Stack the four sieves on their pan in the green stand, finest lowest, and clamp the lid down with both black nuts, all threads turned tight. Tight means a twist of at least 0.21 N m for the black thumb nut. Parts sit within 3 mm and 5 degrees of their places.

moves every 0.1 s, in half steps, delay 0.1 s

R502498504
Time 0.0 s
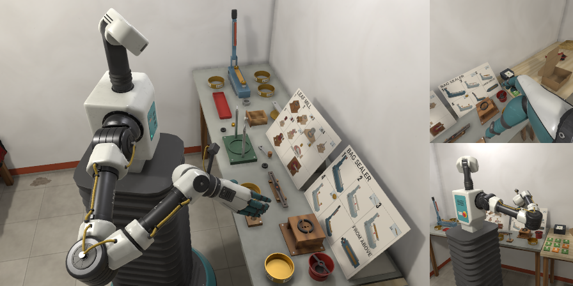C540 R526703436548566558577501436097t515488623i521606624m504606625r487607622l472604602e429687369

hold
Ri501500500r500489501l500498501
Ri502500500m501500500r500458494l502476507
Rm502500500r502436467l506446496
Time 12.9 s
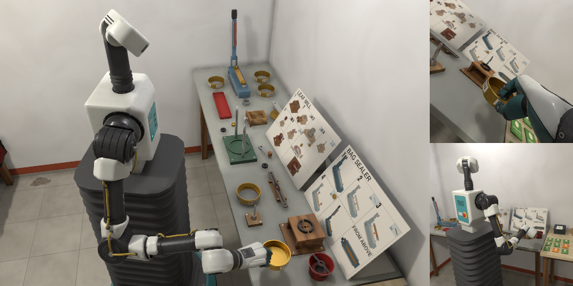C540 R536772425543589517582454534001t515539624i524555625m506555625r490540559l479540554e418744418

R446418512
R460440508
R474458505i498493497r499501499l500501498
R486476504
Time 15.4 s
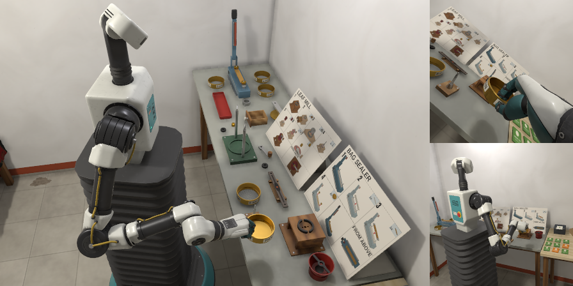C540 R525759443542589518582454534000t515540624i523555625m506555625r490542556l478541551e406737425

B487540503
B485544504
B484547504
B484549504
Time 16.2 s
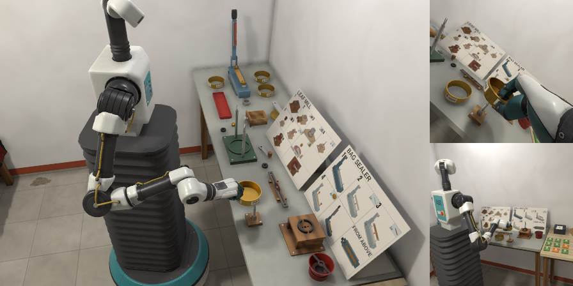C540 R517759487542589519581454536001t515540624i523555625m506555625r490542556l478541551e399737466

B480559505
B480560505
B480561505
R500498500 B479562505
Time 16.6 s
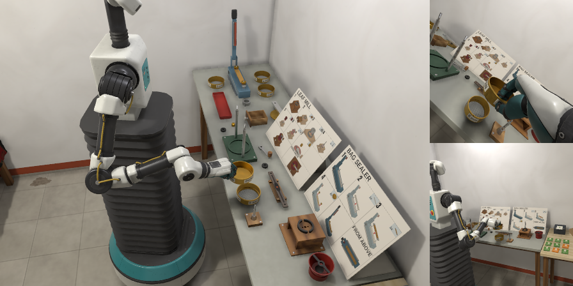C540 R512759514542589520580454538001t515540624i523555625m506555625r490543556l478541551e394737491

B479562505
B479561505
B480560505
B480560505
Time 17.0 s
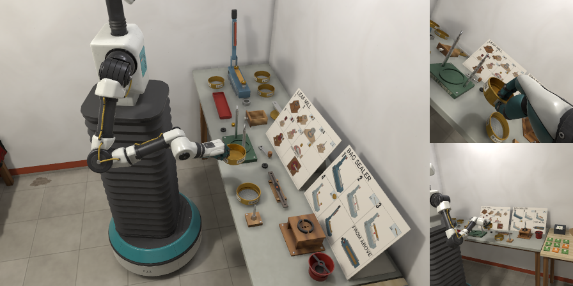C540 R506758542541589520580454539000t515540624i523555625m506555625r490543556l478541551e389737517

B481559505
B481556504
B482554504
B483552504
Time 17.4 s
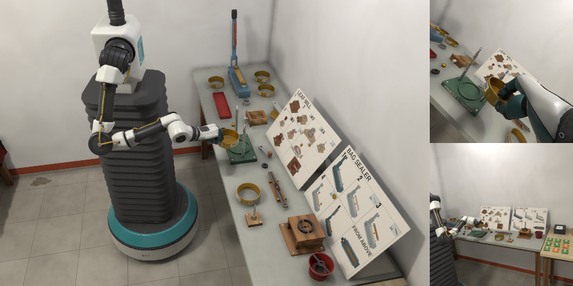C540 R500758568541589521579454540000t515540624i523555625m506555625r490543556l478541551e384737541

B483550504
B484547504
B485544504
B487540503
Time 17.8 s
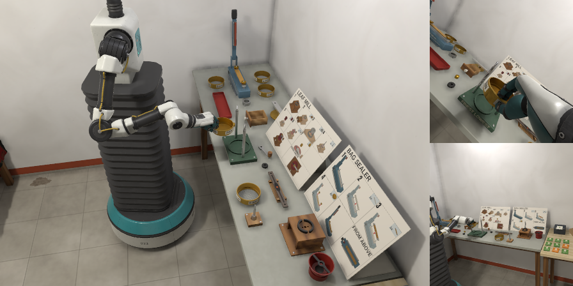C540 R495758590541589521579454541000t515540624i523555625m506555625r490543556l478541551e379737561

B488536503
B489533503
B490529502
B492524502
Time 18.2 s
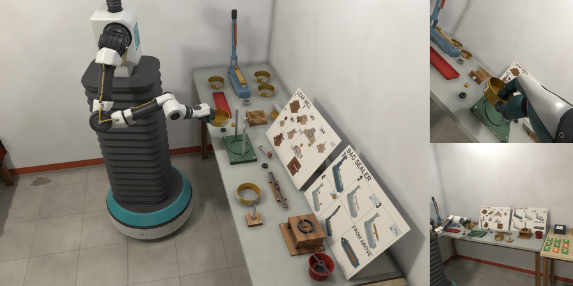C540 R492759605541589522579454541000t515540624i523555625m506555625r490543556l478541551e375737575

B494520502
B495516501
B496511500
B498507500
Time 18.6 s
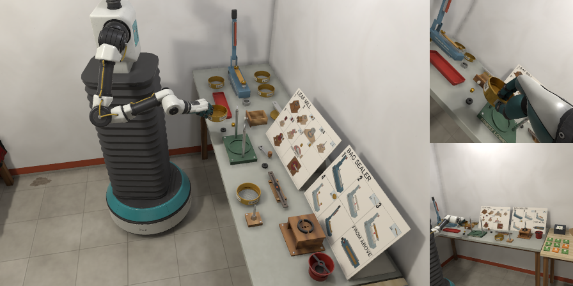C540 R490758612541589522578454542000t515540624i523555625m506555625r490543556l478541551e374737582

hold
hold
Rt501513495i500494498
hold
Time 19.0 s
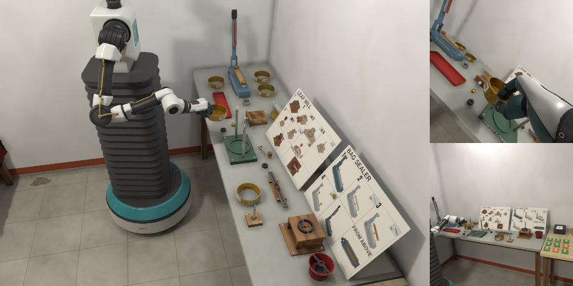C540 R490759613541589522578454542000t515540624i523555625m506555625r490543556l478541551e373737583

hold
R503500497
R507506486500502500500
R513518470500506500500
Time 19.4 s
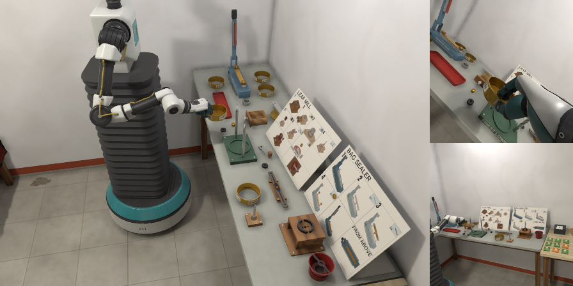C540 R490759611541589522578454541000t515540624i524555625m506555625r490543556l478541551e374736582

R519530457500510500500
R525542441499514498500
R530550433499518498500
R533554440499522498500
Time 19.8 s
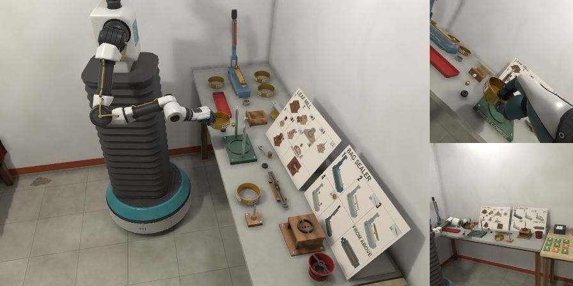C540 R495767600543589518582454534000t515540624i524555625m506555625r490543556l478541551e376735580

R538554451500524500500
R555550470500524500500
R572546486499522498500
R576536504497516499500
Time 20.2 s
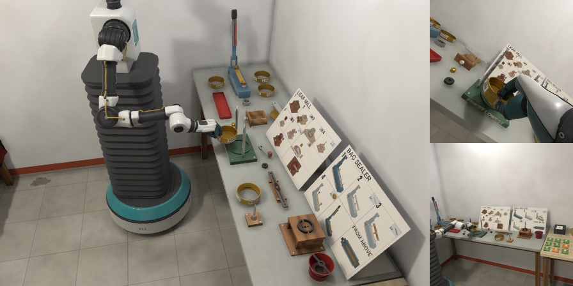C540 R505778593545588512586453521000t515540624i524555625m506555625r490543556l478541551e384742590

R568526510497512499500
R549514512
R529508507500504500500
R513500505
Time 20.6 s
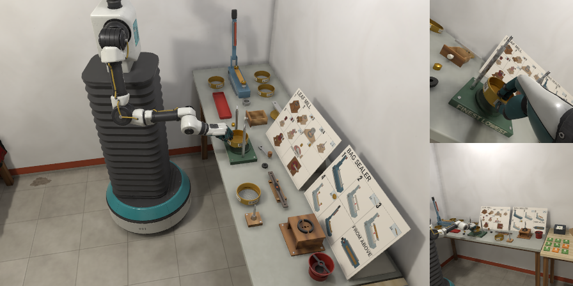C540 R516782594546589509587454517000t515540624i524555625m506555625r490543556l478541551e395746599

hold
Rt502513495
hold
hold
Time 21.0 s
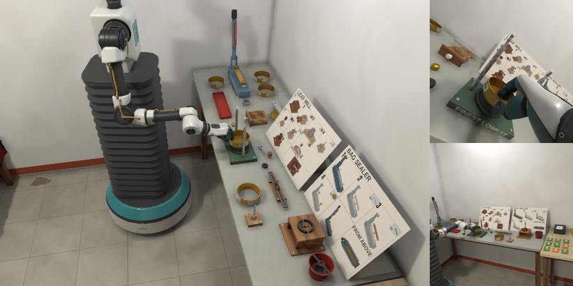C540 R516782594545589509587454516001t515540624i524555625m506555625r490543556l478541551e395746600

hold
hold
R496496502
hold
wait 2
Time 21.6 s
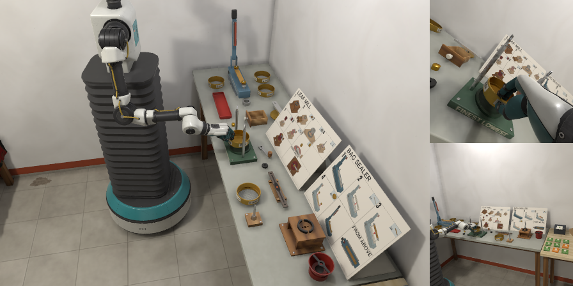C540 R516783594545589509587454516001t515540624i524555625m506555625r490543556l478541551e395746599

R500500500498500501500
R503504501499500503500
R503508501499500507500
R505510502499500509500
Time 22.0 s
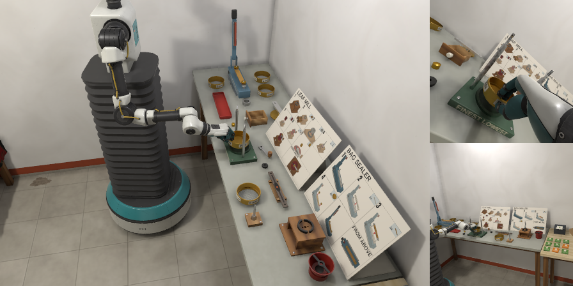C540 R516784594544590508588456517000t515540624i524555625m506555625r490543556l478541551e396746600

R503512503498500510500
R503508503
R501508502
R500508500
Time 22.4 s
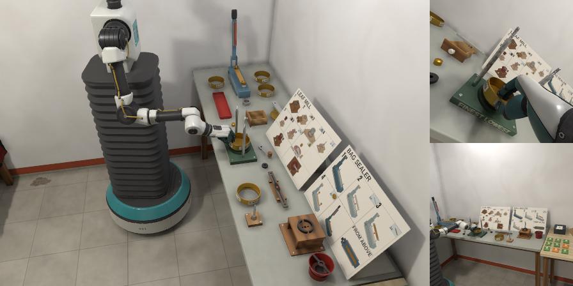C540 R517786594539592507590460517000t515540624i524555625m506555625r490543556l478541551e398746601

R501504502
R503500503
R503504503500500496500
R499508503501500493500
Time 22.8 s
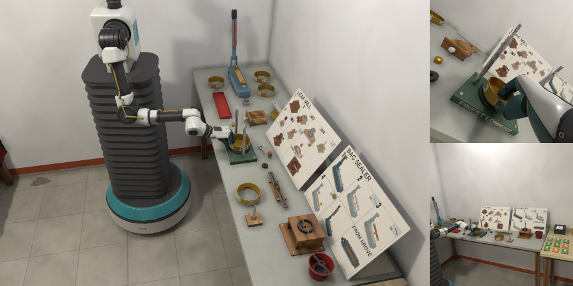C540 R517788594540591508590459517000t515540624i524555625m506555625r490543556l478541551e399746601

R496512502502500490500
R494510501502500490500
hold
R496500502t502510497i499495498m499494497
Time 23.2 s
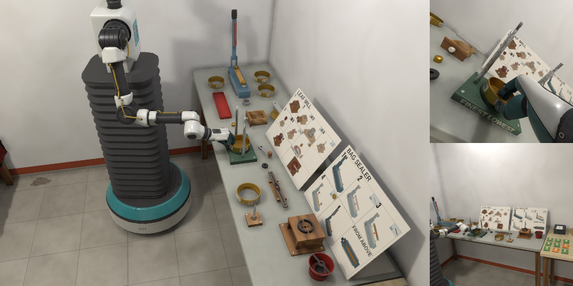C540 R517791594545589509587454516000t515540624i524555625m506555625r490543556l478541551e397746601

Rt501503499i500498499m500498499
Rt500499500i500501500m500501500
Rt500497500i500503500m500503500
Rt500495500i500505500m500505500
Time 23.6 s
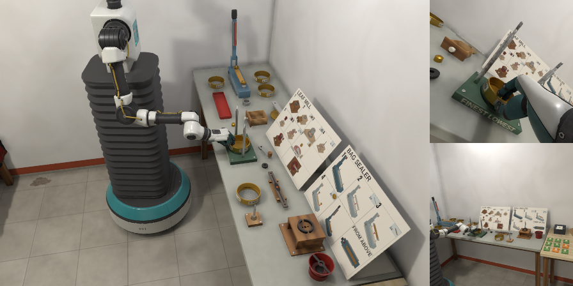C540 R517791594545589509587454516005t515537624i524557625m506557625r490543556l478541551e397746601

Rt500493500i500507500m500507500r500498504l500499504
Ri500505500m500505500r500499503l500499503
Rr500498507l501498506
Rr500499504l500500503
